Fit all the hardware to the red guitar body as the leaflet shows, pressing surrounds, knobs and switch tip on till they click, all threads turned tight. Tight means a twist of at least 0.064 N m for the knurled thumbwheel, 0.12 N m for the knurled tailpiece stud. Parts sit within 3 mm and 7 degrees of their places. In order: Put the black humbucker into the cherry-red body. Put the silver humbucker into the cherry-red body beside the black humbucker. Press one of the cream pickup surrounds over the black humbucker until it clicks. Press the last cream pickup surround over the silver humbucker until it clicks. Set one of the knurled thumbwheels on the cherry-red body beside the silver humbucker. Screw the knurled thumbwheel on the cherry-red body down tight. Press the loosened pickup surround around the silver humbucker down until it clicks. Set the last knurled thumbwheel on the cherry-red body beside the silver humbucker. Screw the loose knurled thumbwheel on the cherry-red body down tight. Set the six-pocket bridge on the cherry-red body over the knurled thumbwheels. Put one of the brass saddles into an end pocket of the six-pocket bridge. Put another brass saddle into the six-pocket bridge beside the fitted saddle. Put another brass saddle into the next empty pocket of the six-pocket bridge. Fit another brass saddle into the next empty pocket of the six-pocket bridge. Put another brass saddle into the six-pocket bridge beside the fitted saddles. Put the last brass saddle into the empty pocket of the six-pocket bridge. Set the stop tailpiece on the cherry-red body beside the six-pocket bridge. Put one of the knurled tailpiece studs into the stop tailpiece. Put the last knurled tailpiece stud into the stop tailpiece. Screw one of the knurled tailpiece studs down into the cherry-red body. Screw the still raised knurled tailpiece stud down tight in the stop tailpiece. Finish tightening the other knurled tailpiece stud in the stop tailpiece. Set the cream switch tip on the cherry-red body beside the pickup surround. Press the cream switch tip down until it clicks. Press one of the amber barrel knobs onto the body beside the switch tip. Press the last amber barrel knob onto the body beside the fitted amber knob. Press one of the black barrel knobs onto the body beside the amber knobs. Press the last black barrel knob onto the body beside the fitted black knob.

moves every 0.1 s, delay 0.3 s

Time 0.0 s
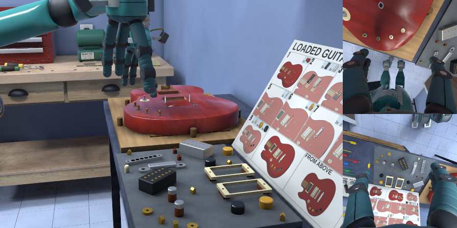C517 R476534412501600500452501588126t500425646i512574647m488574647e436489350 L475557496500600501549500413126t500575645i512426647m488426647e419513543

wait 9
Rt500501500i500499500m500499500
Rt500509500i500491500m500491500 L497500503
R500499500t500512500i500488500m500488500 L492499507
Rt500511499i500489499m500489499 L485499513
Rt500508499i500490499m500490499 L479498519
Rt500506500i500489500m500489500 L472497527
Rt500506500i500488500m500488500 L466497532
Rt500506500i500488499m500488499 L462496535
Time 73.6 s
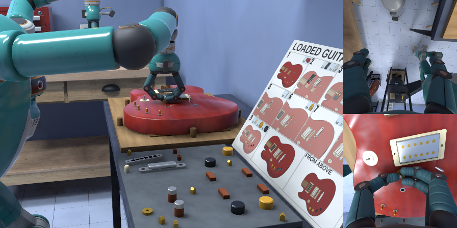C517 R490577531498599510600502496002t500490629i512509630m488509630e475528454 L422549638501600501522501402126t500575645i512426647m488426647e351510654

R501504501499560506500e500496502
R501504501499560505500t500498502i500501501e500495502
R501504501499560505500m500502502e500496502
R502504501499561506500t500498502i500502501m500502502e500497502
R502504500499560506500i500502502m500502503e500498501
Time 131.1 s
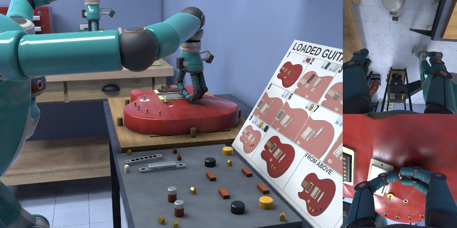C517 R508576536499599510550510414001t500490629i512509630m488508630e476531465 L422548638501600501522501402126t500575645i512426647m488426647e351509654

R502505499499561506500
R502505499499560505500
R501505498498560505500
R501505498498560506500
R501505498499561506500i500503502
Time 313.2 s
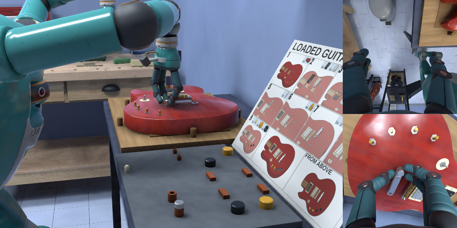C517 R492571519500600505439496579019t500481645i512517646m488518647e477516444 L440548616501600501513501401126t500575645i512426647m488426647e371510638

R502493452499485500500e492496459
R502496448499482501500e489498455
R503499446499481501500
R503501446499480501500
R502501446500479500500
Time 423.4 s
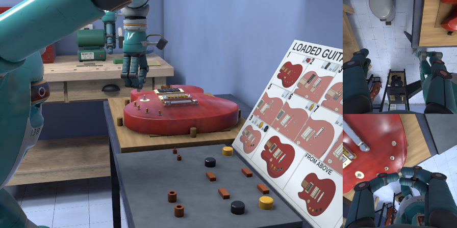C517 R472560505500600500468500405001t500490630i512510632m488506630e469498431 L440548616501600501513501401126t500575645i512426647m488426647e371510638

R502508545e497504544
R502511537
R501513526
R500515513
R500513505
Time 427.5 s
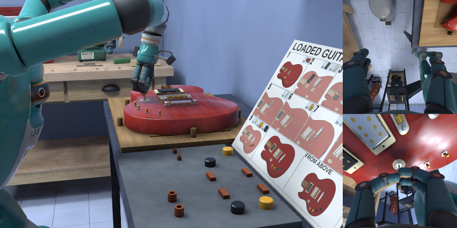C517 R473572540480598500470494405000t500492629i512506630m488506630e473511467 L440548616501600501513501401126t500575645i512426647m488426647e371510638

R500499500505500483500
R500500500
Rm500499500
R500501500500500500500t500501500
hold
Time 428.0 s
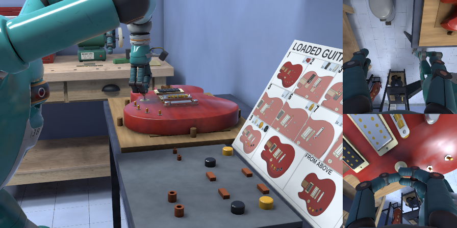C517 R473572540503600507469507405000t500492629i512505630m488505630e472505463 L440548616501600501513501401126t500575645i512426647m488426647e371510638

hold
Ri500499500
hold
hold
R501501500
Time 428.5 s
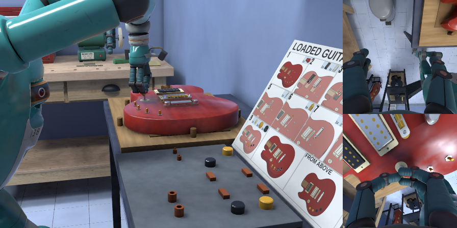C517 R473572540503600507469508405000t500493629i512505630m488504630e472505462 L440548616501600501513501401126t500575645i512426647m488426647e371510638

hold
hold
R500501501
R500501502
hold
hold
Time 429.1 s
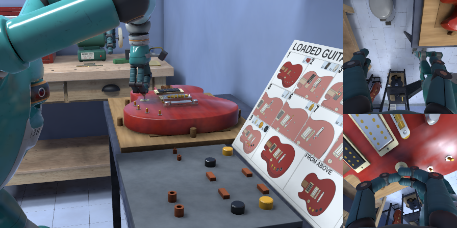C517 R473572540503600507469508405000t500493629i512504630m488504629e472505462 L440548616501600501513501401126t500575645i512426647m488426647e371510638

hold
R501500500
R502500500
R502499500
R502499499
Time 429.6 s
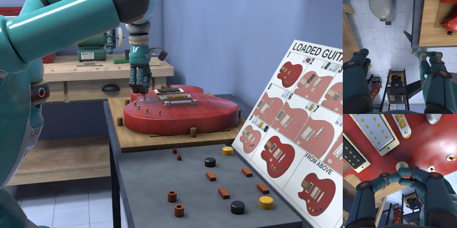C517 R473573541503600507469508405000t500493629i512504630m488504629e472505463 L440548616501600501513501401126t500575645i512426647m488426647e371510638

R502499499
R502499499
hold
hold
hold
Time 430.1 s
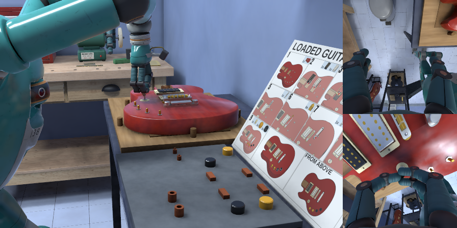C517 R474572540503600507469508405000t500493629i512504630m488504629e472505463 L440548616501600501513501401126t500575645i512426647m488426647e371510638

hold
hold
hold
R499500501
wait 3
R501500500
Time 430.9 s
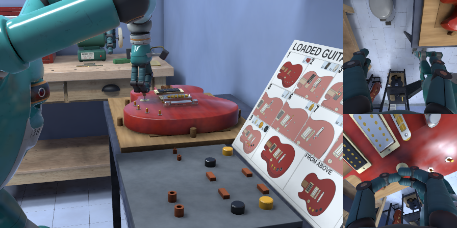C517 R474572540503600507469508405000t500493629i512504630m488504630e472505463 L440548616501600501513501401126t500575645i512426647m488426647e371510638

R502500499
R502500499
R502500499
hold
hold
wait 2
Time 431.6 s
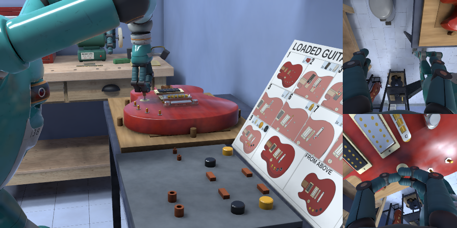C517 R475572540503600507469508405000t500493629i512504630m488504630e472505462 L440548616501600501513501401126t500575645i512426647m488426647e371510638

Ri500501500m500501500
Rt500496500i500505501m500505501
Rt500491501i500510501m500510501
Rt500490501i500511501m500511501
Ri500508500
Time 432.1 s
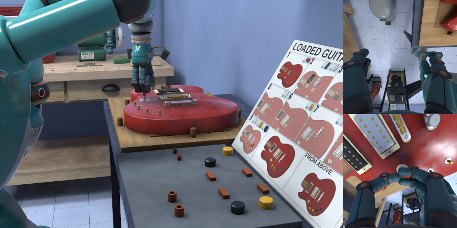C517 R475572540503600507469508405000t500493629i512505630m488504630e472505462 L440548616501600501513501401126t500575645i512426647m488426647e371510638

Rt500497500i500504500
hold
hold
hold
R499500500
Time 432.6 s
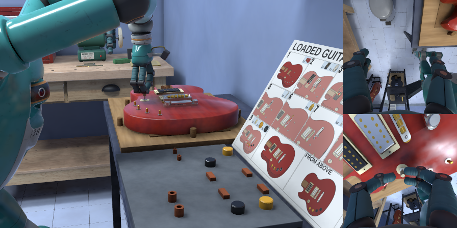C517 R475572540503600507469508405017t500483630i512516631m488516631e472505462 L440548616501600501513501401126t500575645i512426647m488426647e371510638

hold
R499500499
hold
R500500499
R500500499
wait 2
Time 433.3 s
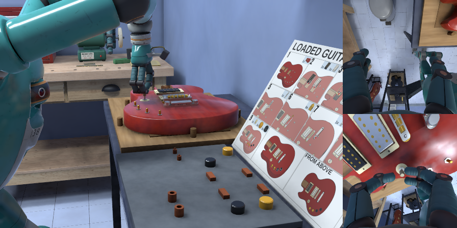C517 R475572540503600507469508405017t500482630i512516631m488516631e472505462 L440548616501600501513501401126t500575645i512426647m488426647e371510638

hold
R498501500497500501500
R496501500495500502500
R496501501495501502500
R497501500496501501500
R499501500498500501500
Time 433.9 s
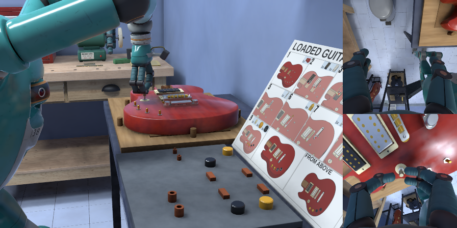C517 R474572539503600506469506405017t500482630i512516631m488516631e472505463 L440548616501600501513501401126t500575645i512426647m488426647e371510638

hold
R500500500
hold
hold
Rt500506500i500495500m500495500
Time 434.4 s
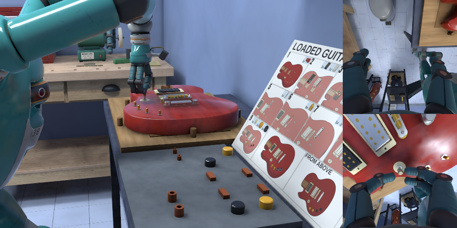C517 R473572539500600500468500405017t500482630i512516631m488516631e471506466 L440548616501600501513501401126t500575645i512426647m488426647e371510638

hold
Ri500495500m500495500
Rt500504500i500495500m500495500
Ri500495500m500495500
Rt500504500i500499500m500495500
Rt500500499i500499499m500499499
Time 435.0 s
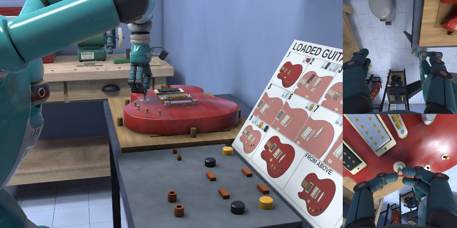C517 R473572540500600500468500405006t500488630i512512631m488511631e471506466 L440548616501600501513501401126t500575645i512426647m488426647e371510638

Rt500501498i500497498m500500499
hold
Rt500502499m500499500
hold
hold
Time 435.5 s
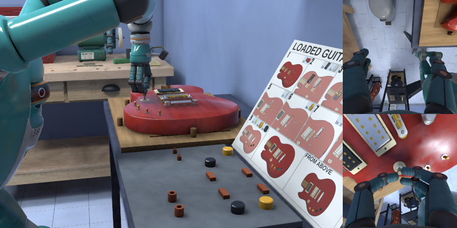C517 R473572539500600500468500405002t500489630i512510631m488507630e471505466 L440548616501600501513501401126t500575645i512426647m488426647e371510638

R500501500
R500503500
hold
R500502500499500500500
hold
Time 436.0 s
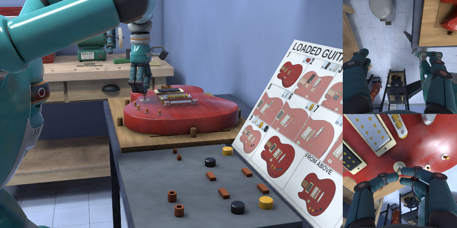C517 R473572540500600500468500405002t500489630i512510631m488506630e471506466 L440548616501600501513501401126t500575645i512426647m488426647e371510638

hold
R500503500t500506497i500494498m500497498
R500505500t500511493i500490495m500493495
R500508500t500515489i500486492m500490493
R500510500i500485492m500492495
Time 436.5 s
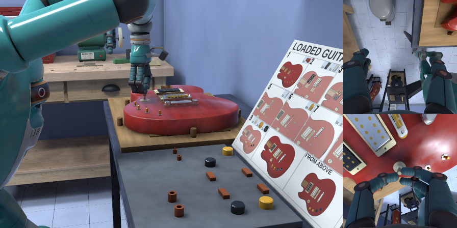C517 R473573540500600500468500405002t500489630i512510631m488506630e471506466 L440548616501600501513501401126t500575645i512426647m488426647e371510638

R500510500t500514491m500495498
R500509499i500483491
Rt500513492
hold
R500505499
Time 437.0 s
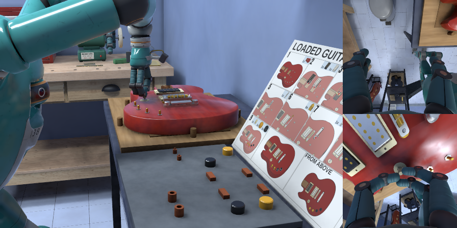C517 R473575540501600500468500405000t500491628i512512631m488500626e471507467 L440548616501600501513501401126t500575645i512426647m488426647e371510638

R500502499
R500500499
R500500499
R500500499t500514491i500482490m500495497
hold
hold
R500500499
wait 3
R500500499
hold
Ri500482488
hold
Rt500513492i500483490m500496497
R500500500t500510495i500486492m500499499
Rt500507496i500488493m500501500
Rt500505498i500489494m500502501
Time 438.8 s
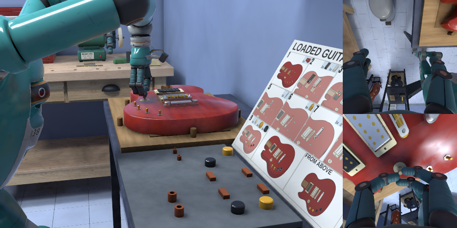C517 R473574540500600499468500405000t500491630i512511632m488499627e471507467 L440548616501600501513501401126t500575645i512426647m488426647e371510638

Rt500504498i500490495m500503501
Rt500503498i500491495
Rt500502498i500492495m500502501
Rt500502499i500493496m500502501
hold
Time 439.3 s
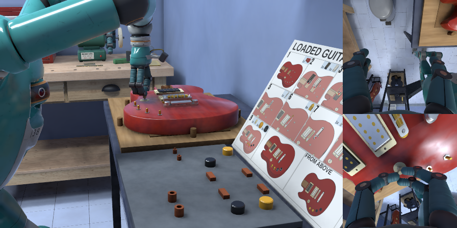C517 R473574540500600499468500405000t500491631i512510632m488502629e471506467 L440548616501600501513501401126t500575645i512426647m488426647e371510638

Rt500502499i500495497
Rt500501500i500498500m500499500
Rt500499500i500501500m500500499
Rt500498500i500502500m500502500
Rt500496500i500504500m500504500
Rt500495500i500505500m500505500
Rt500494500i500507500m500510501
Rt500496499i500503499m500509501
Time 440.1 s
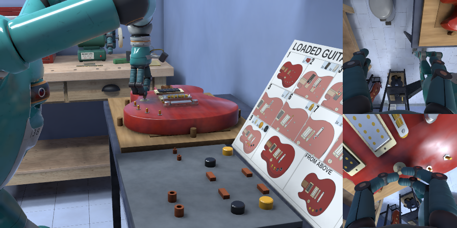C517 R473574540500600499468500405001t500489630i512511632m488504629e471506467 L440548616501600501513501401126t500575645i512426647m488426647e371510638

Rm500507501
hold
hold
R500498500
R500496500
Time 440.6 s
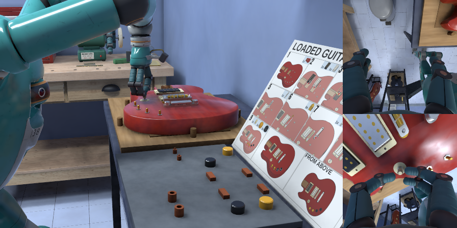C517 R473574540500600499468500405016t500483630i512517631m488515630e471507467 L440548616501600501513501401126t500575645i512426647m488426647e371510638

R500494500
R500493500
R500493500e497492500
R500494500e498494499
hold
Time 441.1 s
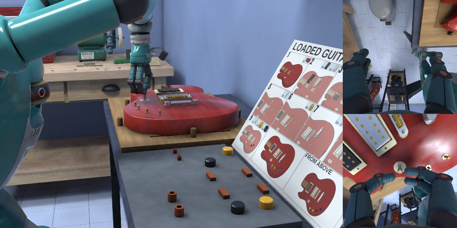C517 R473572540500600499468500405017t500482629i512517631m488516630e471506467 L440548616501600501513501401126t500575645i512426647m488426647e371510638

hold
R500500500
hold
hold
hold
R501495499t500494500i500506500m500507500
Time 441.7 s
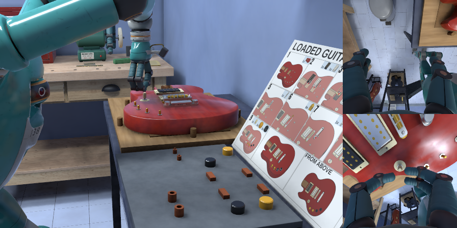C517 R473570540500600499468500405017t500482629i512517631m488516630e470504467 L440549616501600501513501401126t500575645i512426647m488426647e371509638

R502491495
R507490485t500495500
R512492475500501500500
R517494464
R520495455500501501500
R522496451
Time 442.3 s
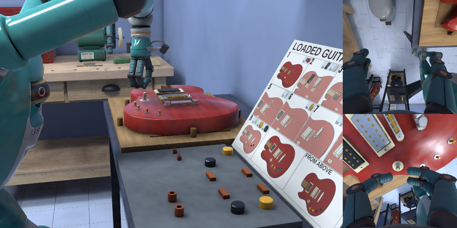C517 R474567537501600499468500405028t500477629i512522631m488522630e471502464 L440549616501600501513501401126t500575645i512426647m488426647e371509638

R522497450500502500500e498498453
R522498450
R522499450500501500500
R523500450499502501500
R523501450
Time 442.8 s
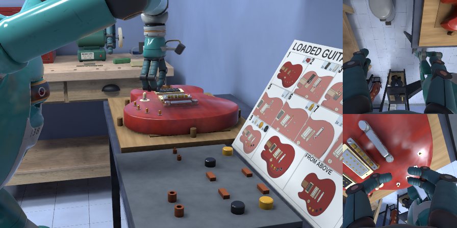C517 R485565513500600500466500406030t500476629i512523631m488523630e472502441 L440549616501600501513501401126t500575645i512426647m488426647e371510638

R523502450500502500500
R522503449e487503465
R522503449500502500500
R522504451
R523506451499502500500
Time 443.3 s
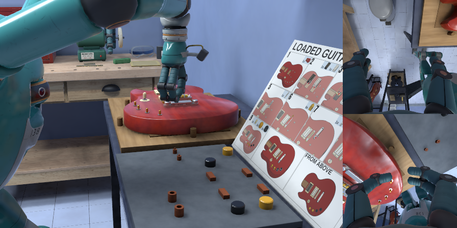C517 R498565486500600500463500407030t500476629i512523631m488523630e468505418 L440548616501600501513500401126t500575645i512426647m488426647e371510638

R523507450
R522508450499502500500
R522509450
R522509451500501500500e492505487
R522510451500502500500
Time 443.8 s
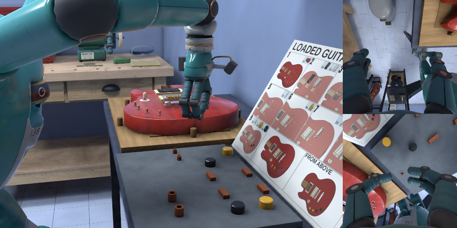C517 R511568459500600500460500408030t500476629i512523631m488523630e462509403 L440548616501600501513501401126t500575645i512426647m488426647e371510638

R522509451
R522510451
R522510451500501500500
R521510452500502500500
R519512457
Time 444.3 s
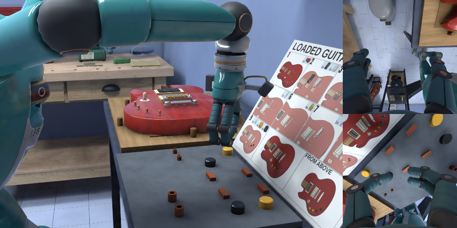C517 R523573432500600500457500410030t500476629i512523631m488523630e458513396 L440548616501600501513501401126t500575645i512426647m488426647e371510638

R517514464
R512515476
R506514487499501499500
R502511495
R501506498
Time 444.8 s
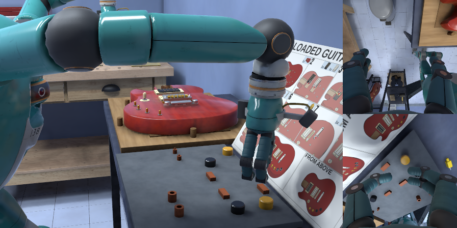C517 R534579407499600501456500410030t500476629i512523631m488523630e461519397 L440548616501600501513501401126t500575645i512426647m488426647e371510638

R500503500
hold
hold
hold
R500504501
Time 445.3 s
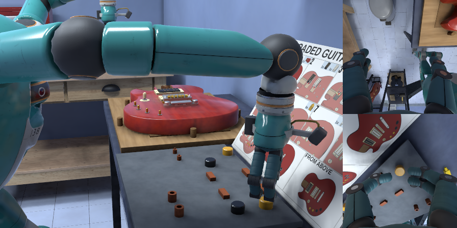C517 R536584404500600500455500411030t500476629i512523631m488523630e462522398 L440548616501600501513501401126t500575645i512426647m488426647e371510638

R500508501
R500508501
R500506500
R500504500
R500503500
R500502500
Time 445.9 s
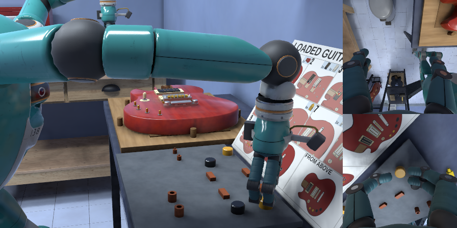C517 R536587404500600500455500411030t500476629i512523631m488523630e462523397 L440548616501600501513501401126t500575645i512426647m488426647e371510638

hold
R500501500
hold
hold
hold
